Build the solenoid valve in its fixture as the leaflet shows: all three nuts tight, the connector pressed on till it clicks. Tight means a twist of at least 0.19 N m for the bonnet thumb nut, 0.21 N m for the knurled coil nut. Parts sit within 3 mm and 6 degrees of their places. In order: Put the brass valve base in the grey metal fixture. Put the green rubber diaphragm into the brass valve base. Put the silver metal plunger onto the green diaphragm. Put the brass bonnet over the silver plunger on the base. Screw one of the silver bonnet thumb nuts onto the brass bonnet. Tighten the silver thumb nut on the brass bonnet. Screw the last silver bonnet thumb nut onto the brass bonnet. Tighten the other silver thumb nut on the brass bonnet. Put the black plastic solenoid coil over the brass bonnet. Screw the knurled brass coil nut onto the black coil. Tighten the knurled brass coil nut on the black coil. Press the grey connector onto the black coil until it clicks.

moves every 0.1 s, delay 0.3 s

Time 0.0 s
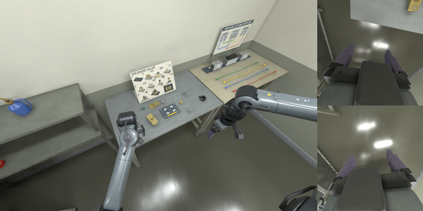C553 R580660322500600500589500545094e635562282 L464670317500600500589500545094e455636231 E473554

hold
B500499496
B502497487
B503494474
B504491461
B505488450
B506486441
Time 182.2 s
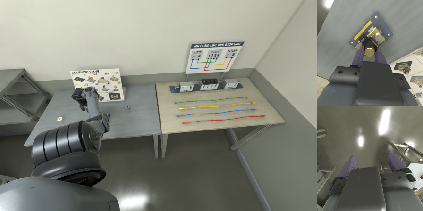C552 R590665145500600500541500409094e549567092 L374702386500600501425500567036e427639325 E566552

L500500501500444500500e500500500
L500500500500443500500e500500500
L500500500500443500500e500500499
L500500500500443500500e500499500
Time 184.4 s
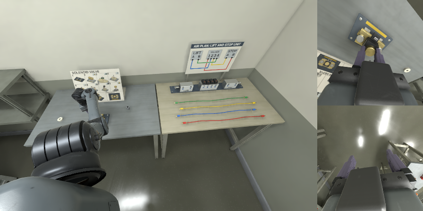C552 R590665145500600500541500409094e549567092 L374702386500600500408500460029e426641321 E566552

L499501500500559500500
L499501500501558500500
L499501500501558500500
L499501500500558501500
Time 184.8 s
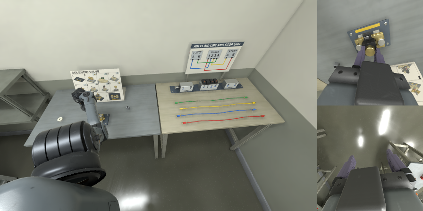C552 R590665145500600500541500409094e549567092 L374702386500600500411500545029e426644316 E566552

L499501500500558501500
L499501500500558500500
L499501500500558500500
L499501500500559501500
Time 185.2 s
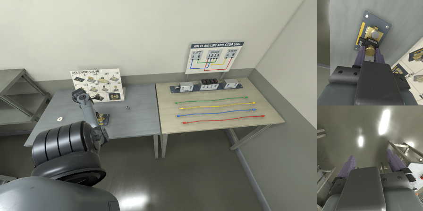C552 R590665145500600500541500409094e549567092 L374702386500600500478500597029e426646312 E566552

L499501500500559501500
L499501500500558500500
L499501500500558500500e490494505
L499501501500558500500
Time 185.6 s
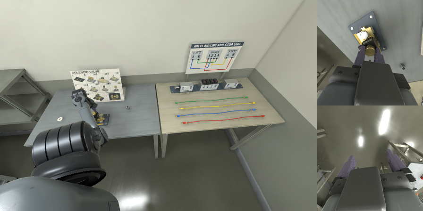C552 R590665145500600500541500409094e549567092 L374702386500600500561500579029e426646312 E566552

L499501501500558501500
L499501500500558501500
L499501500500558501500
L499501501500558501500
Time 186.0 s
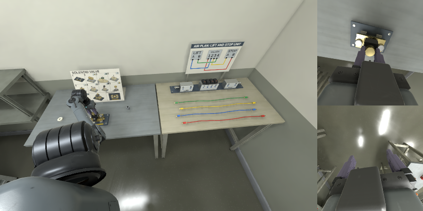C552 R590665145500600500541500409094e549567092 L374702386500600500600500504029e422644313 E566552

L499501501500559501500
L500501500500559500500e482488502
L500501500500558500500e490494500
L500501500500558500500e495498499
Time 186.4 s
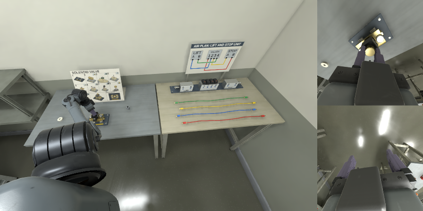C552 R590665145500600500541500409094e549567092 L374702386500600500567500426029e416640316 E566552

L500501500500558500500e498499499
L500501500500558500500e499500499
L500501500500557500500e500501499
L500501500500557500500e500502499
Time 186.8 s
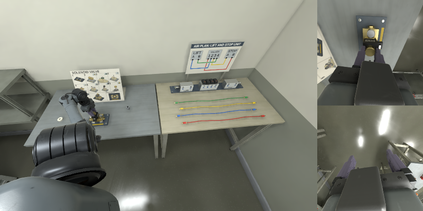C552 R590665145500600500541500409094e549567092 L374702386500600500485500401029e411637316 E566552

L500501500500557500500e497499499
L500501500500558500500e492495500
L500501500500554500510
L499501500500533500507
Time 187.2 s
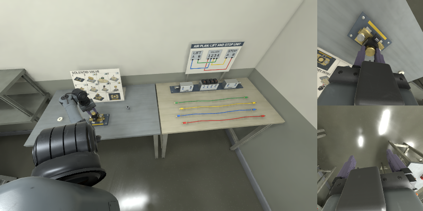C552 R590665145500600500541500409094e549567092 L374702386500600500414500448029e411637316 E566552

hold
hold
hold
hold
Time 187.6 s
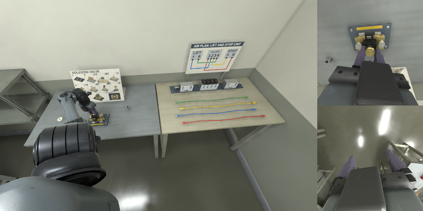C552 R590665145500600500541500409094e549567092 L374702386500600500402500519029e407633317 E566552

hold
hold
L500500500500477500500e511509499
L500500500500453500500
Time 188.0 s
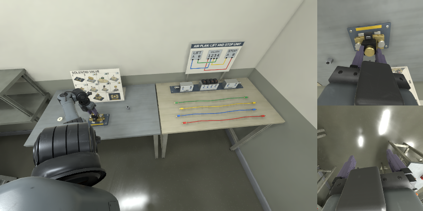C552 R590665145500600500541500409094e549567092 L374702386500600500402500519036e406633317 E566552

L502501499500444500500
L500499500500444501500
L500500500500445500500
L500500500500445500500
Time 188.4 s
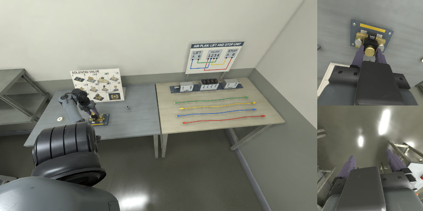C552 R590665145500600500541500409094e549567092 L374702386500600500404500473036e411636316 E566552

L500500500500445501500
L500500500500444501500
L500501500500445500500
L500500500500445500500
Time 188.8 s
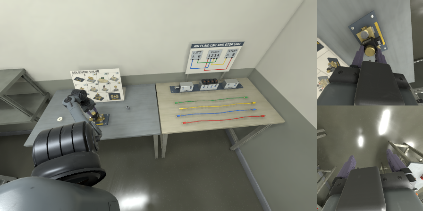C552 R590665145500600500541500409094e549567092 L374702386501600500448500415036e418642315 E566552

L500500500500445501500
L500500500500445501500
L500500500500445500500
L500500500500445500500
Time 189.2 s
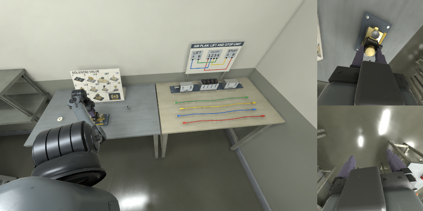C552 R590665145500600500541500409094e549567092 L374702386500600500541500409036e423645313 E566552

L500500500500445500500
L500500500500445500500
L500500500500445500500
L500500500500445500500
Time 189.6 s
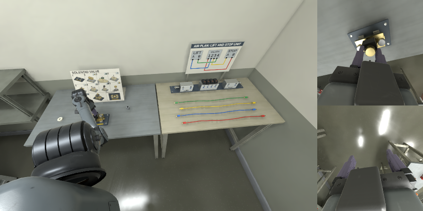C552 R590665145500600500541500409094e549567092 L374702386500600500596500471036e426646312 E566552

L500500500500445500500
L500500501500445500500
L500500501500445500500
L500500500500445500500e499492512
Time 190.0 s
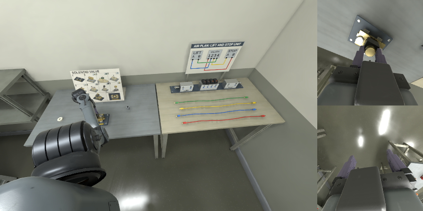C552 R590665145500600500541500409094e549567092 L374702386500600501584500554036e427646312 E566552

L500500499499445500500
L500499501499445500500
L500500501500444500500
L500500500500445500500
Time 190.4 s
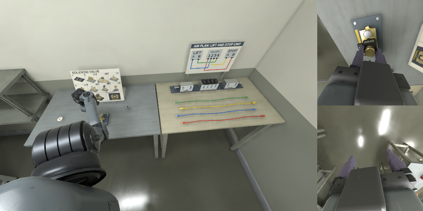C552 R590665145500600500541500409094e549567092 L374702386500600501515499599036e426644316 E566552

L500500499500445500500
L500500500500445500500e502490514
L500500500499445500500e500495507
L500500500499449500483e499499501
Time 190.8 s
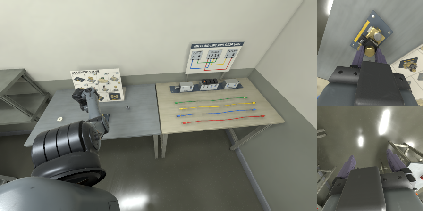C552 R590665145500600500541500409094e549567092 L374702386500600501435500576036e427640323 E566552

L499499500500468500500
L500500500
L500500500500499500500
hold
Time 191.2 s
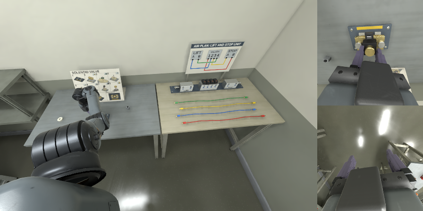C552 R590665145500600500541500409094e549567092 L374702386500600500400500508036e427637327 E566552

hold
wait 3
L500500500500522500500
L500501500500545501500
L500501500500552501500
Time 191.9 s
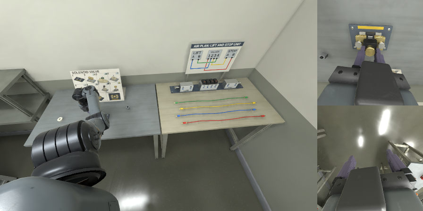C552 R590665145500600500541500409094e549567092 L374702386500600500400500504030e427637327 E566552

L500501500500553500500
L499501500500553500500
L499501500500553500500
L500501500500553500500
